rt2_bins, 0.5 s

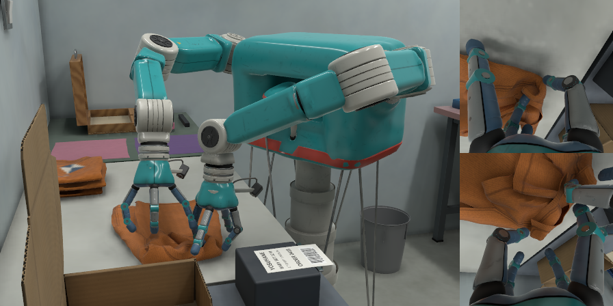R 576 50 71, 23 25 -94, 53 78 33, 40, tips 0 -24 123, 75 0 122, 0 30 123, -40 0 123. L 486 122 28, 16 7 -98, -43 90 0, 33, tips 0 23 123, 91 0 113, 0 -23 123, -95 0 110. Base. Camera 1096 796 484, -67 -69 -28, -72 70 0

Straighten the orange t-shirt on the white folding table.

0 130 119 132 128 131 123 173 128 128 128 128 128 128 128 128 128 128 128 128 130 128 134 128 128 128 189 128 128 128 130 128 126 128 128 128 128 128 128 128 128 128
